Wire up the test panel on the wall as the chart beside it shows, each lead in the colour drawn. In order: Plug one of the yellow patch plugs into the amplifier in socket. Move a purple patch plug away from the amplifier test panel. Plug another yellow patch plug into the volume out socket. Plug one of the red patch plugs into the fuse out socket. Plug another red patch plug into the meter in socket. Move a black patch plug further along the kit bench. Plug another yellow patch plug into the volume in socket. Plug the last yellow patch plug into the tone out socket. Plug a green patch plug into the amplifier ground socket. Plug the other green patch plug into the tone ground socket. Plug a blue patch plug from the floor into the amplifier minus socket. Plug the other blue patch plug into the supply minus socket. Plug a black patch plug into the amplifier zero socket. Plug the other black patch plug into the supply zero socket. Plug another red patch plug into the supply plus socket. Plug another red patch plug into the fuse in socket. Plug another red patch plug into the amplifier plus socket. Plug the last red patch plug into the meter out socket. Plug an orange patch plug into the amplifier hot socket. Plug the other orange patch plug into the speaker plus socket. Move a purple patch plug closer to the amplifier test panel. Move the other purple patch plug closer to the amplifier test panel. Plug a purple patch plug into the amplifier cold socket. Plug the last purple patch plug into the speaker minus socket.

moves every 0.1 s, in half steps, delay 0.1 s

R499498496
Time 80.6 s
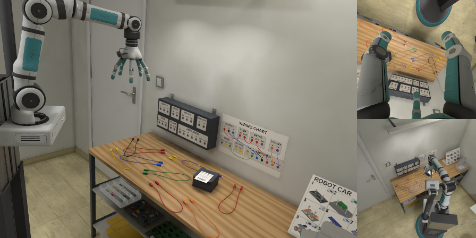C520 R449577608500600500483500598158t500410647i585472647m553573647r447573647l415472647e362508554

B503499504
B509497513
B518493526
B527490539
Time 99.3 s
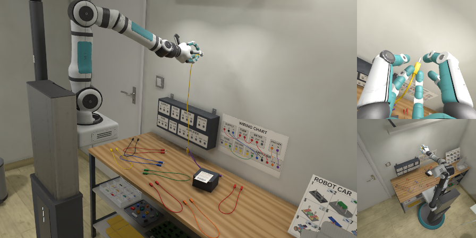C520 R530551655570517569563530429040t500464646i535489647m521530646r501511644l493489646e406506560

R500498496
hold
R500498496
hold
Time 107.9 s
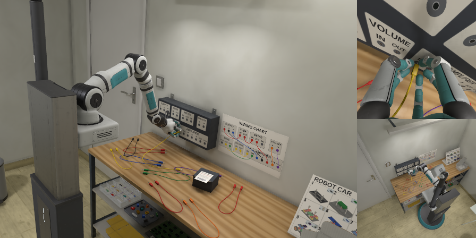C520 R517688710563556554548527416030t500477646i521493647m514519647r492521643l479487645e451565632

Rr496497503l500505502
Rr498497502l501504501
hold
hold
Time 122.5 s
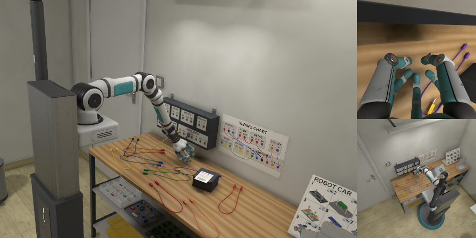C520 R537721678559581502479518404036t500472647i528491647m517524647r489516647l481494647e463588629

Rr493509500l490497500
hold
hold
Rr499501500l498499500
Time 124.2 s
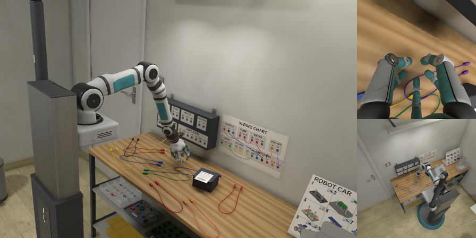C520 R527717669539589524536509407042t500472647i527491647m517523646r482525647l471490647e468572620

R473506469487454516500
R474504471490458514500
R475502473493462511500
R476502477497466510500
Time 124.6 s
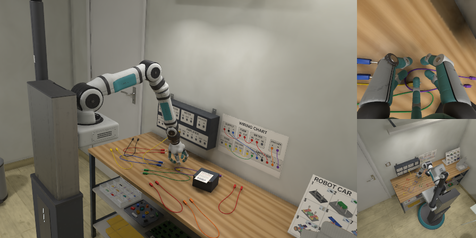C520 R521719664521594526564507424042t500472647i527491647m517523646r482525647l471490647e472570616

R482502481500472506500
R489500487500478504500
R493500492500488504500
hold
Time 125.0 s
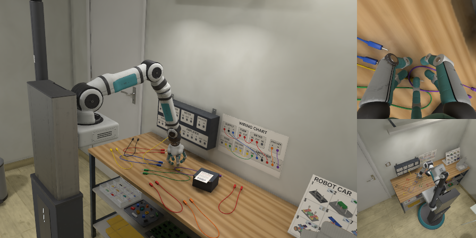C520 R518719661512595528575510435042t500472647i527491647m517523646r482525647l471490647e473569614

R499498496
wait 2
R499504498
R499512498
R499522498
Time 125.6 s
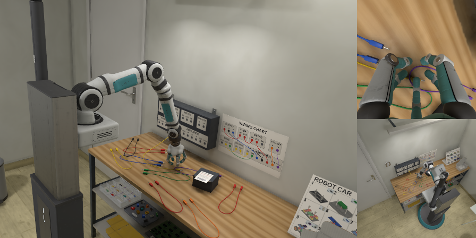C520 R518720661512595528575510435042t500472647i527491647m517523646r482525647l471490647e474570614

R499526498500498500500
R497522499
R500516500
R497512499r497503501
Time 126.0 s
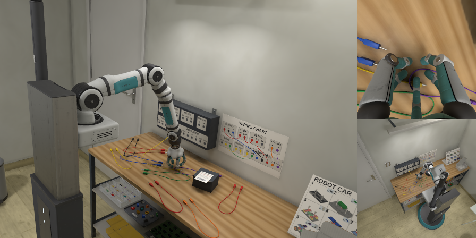C520 R518725661512595528576510435040t500472647i527491647m517523646r485522645l471490647e474575614

Rr492507503
Rr487510505
Rr482514506
Rr479515505
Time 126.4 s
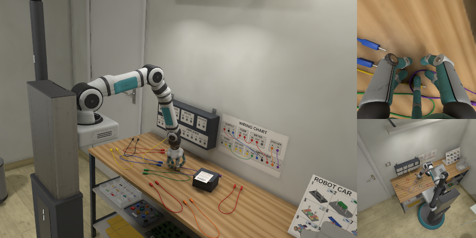C520 R518726662512595528576509436039t500472647i527491647m517523646r486522645l471491647e474575615

Rr478515504
hold
Rt500492500i508498500m505507500r496498503l510503501
Rr506490501
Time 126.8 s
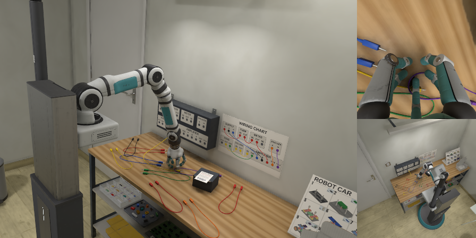C520 R518725662513595528576509436045t500471647i527491647m517523646r478527647l471491647e474575615

Rl510503501
R500508500l511504499
Rr501496501l512504498
Rr501497501l511504498
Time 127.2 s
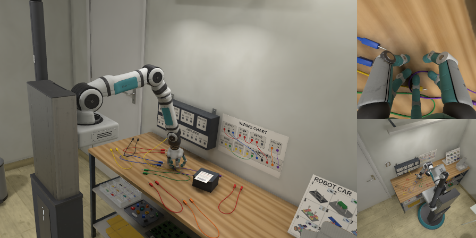C520 R518726661512595528576509435047t500464647i535489647m521529646r486517647l484495648e475575615

Rr502496501l514505495
Rr502495500l508503497
Rr502495500l504501498
Rr502495500
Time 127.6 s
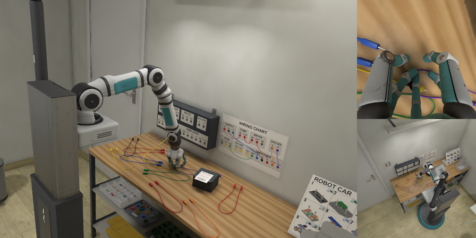C520 R518726661512595528576510435043t500464647i535489647m522530647r489512647l497499644e475576615

Rr502495500l499500500
Rr503494499
Rr503494499
Rr503494498
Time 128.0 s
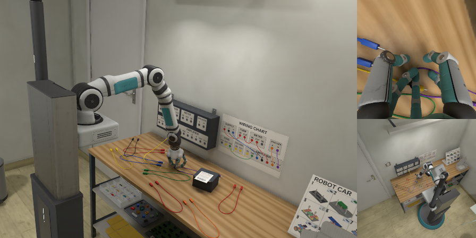C520 R518726661512595528576510435041t500464647i535489647m522530647r491508648l497497643e475576615

Rr503494498
Rr503494498
hold
hold
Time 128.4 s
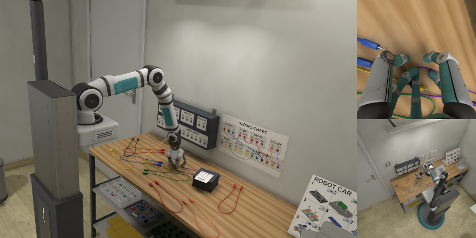C520 R518726661512595528576510435039t500464647i535489647m522530647r492507649l498496643e475575615

hold
hold
R499490498
R499476498
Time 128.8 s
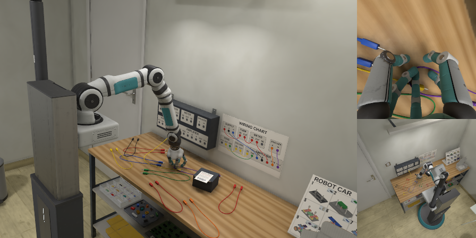C520 R518726661512595528576510435039t500464647i535489647m522530647r492506649l498496643e475575614

R499464498
R499458496
R499464496
R499476498
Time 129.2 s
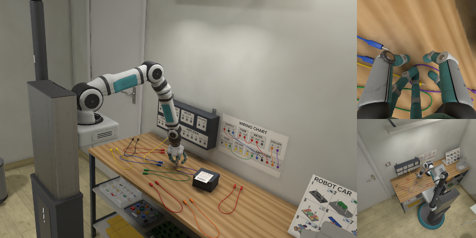C520 R518719661512595529576510435039t500464647i535489647m522530647r492506649l498496643e473568613

R499488498
hold
hold
hold
R499476498
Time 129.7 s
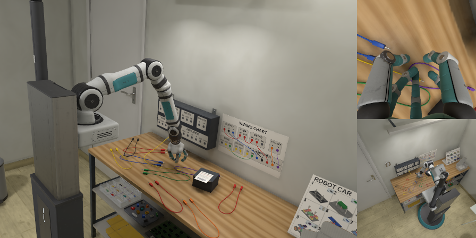C520 R518717661512595528576510435039t500464647i535489647m522530647r492506649l498496643e473567613

R499452498
R499430498
R497420497
R499430496
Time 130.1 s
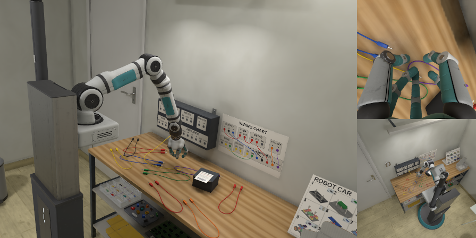C520 R518705661512595529576510435039t500464647i535489647m522530647r492506649l498496643e469556610

R499454496
R501478497
hold
R499498498
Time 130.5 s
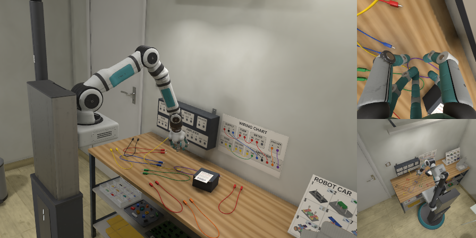C520 R518697661512595528576510435039t500464647i535489647m522530647r492506649l498496643e467551609

hold
hold
R499498498
B500496500
B500486501
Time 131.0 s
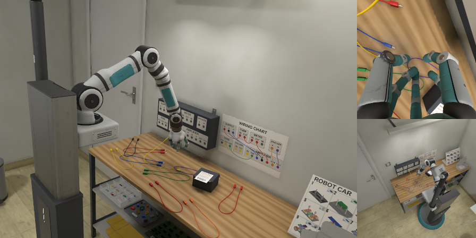C520 R518697661512595528576510435039t500464647i535489647m522530647r492506649l498496643e468551608

B500471502
B501457502
B501448502
B501445503
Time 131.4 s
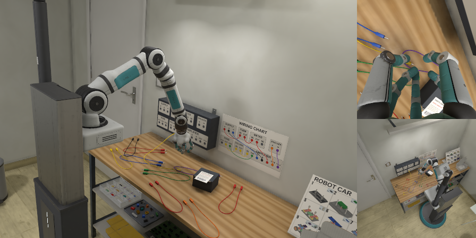C520 R530697649512595529576510436039t500464647i535489647m522530647r492506649l498496643e480551596

B501446503
B501453503
B501464502
B500477501
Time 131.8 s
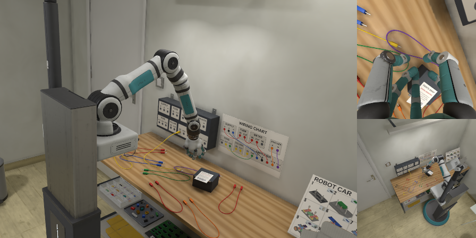C520 R544697635511595529577510437039t500464647i535489647m522530647r492506649l498496643e494551582

hold
hold
hold
hold
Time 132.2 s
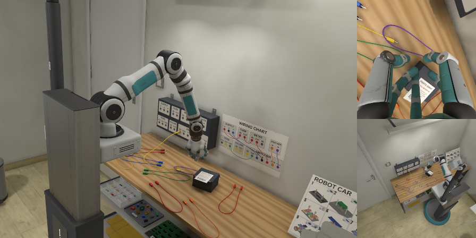C520 R545696635512595529577510437039t500464647i535489647m522530647r492506649l498496643e495551581

hold
hold
hold
hold
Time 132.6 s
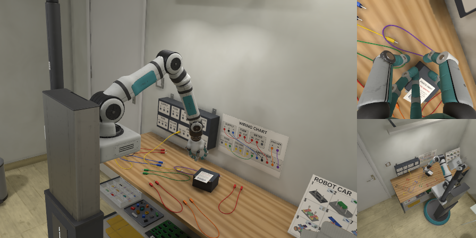C520 R545697634511595529577510437039t500464647i535489647m522530647r492506649l498496643e495551581

R499498498500502500500t500502500i497501500m498497500r502497498l495502501
R503498503503512497500t500507500i493502499m496494500r491517497l474495503
R506498511505522492500
R508500516508536486500i495501500m497496500
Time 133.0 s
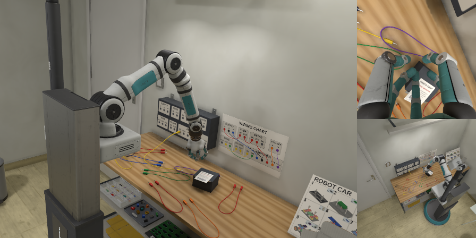C520 R546697636517594529571509430039t500469647i530490646m519525647r488515647l482493645e494551582

R512502519511546483500i498501500r495508500
R513506523514550482500
R514508527518550480500
R515512529521550477500
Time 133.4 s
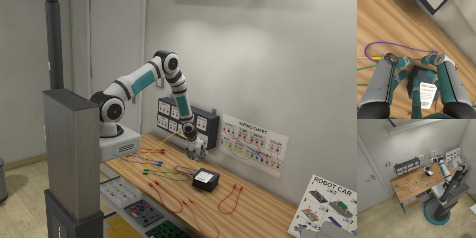C520 R550698641540587528542510410042t500471647i528491647m517524647r483523646l472491646e491554588

R516516532521552475500
R518522532518552474500
R519526527511550472500
R517530523505550474500
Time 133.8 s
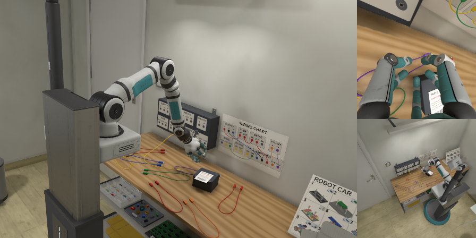C520 R555702648565574518507518402042t500471647i528491647m517524647r483523646l472491646e486565599

R514532520503550480500
R512532519503550484500
R509532518502548489500
R505534513503540492500
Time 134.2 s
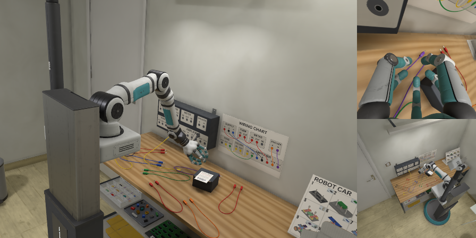C520 R558710652576565492472521406042t500471647i528491647m517524647r483523646l472491646e481584607

R502534510503530497500
R501526504504522499500
R500518500504512499500
R500510500502504499500
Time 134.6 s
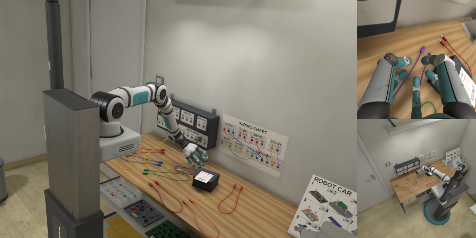C520 R558716654574564480456524413042t500471647i528491647m517524647r483523646l472491646e480597609

R500504500
hold
hold
R510486492502500506500
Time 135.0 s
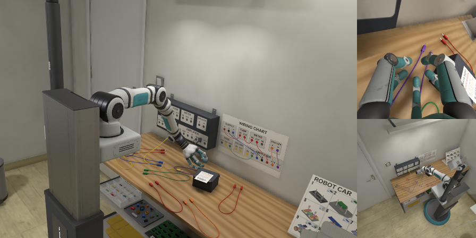C520 R558717654574564480456524414042t500471647i528491647m517524647r483523646l472491646e479598609

R520474486502500512500
R531464480504502516500
R536460478506502517500
R532464482506502515500
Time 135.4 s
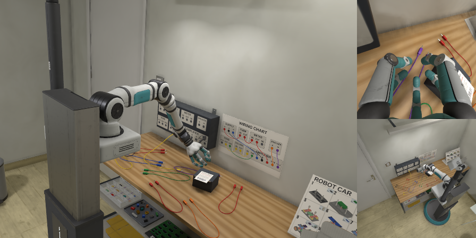C520 R564710651567572481453522415042t500471647i528491647m517524647r483523646l472491646e485589605

R520476486504500509500
R510488492502500506500
hold
R499496498
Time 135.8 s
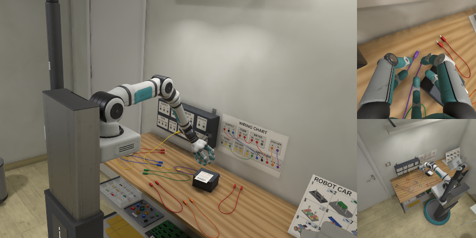C520 R567708649563576482451521415042t500471647i528491647m517524647r483523646l472491646e487585603

hold
R502498495
R516510492
R531522486
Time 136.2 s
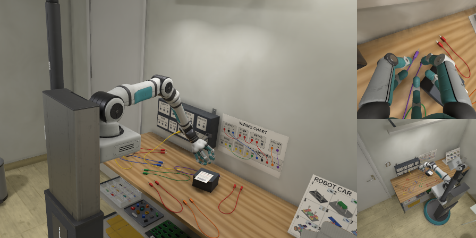C520 R568708649563576482451521415042t500471647i528491647m517524647r483523646l472491646e488586603

R546534480
R554540479500500500500
R552542478
R544540481499500498500
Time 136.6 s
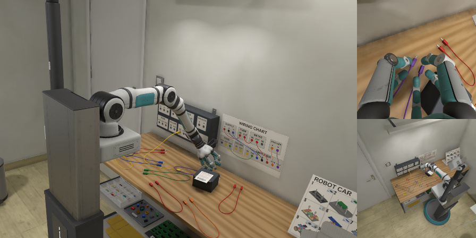C520 R579717645562576482451520415042t500471647i528491647m517524647r483523646l472491646e493599600

R529534487
R514528492
R507518495
R503512497
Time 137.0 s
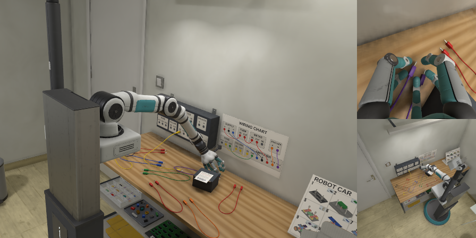C520 R584724643563575481451520415042t500471647i528491647m517524647r483523646l472491646e494609598

R501504497
Rl499500501
Rr498501501
Rl498500501
Rt500493500i506498500m504506500r506491501l510504501
hold
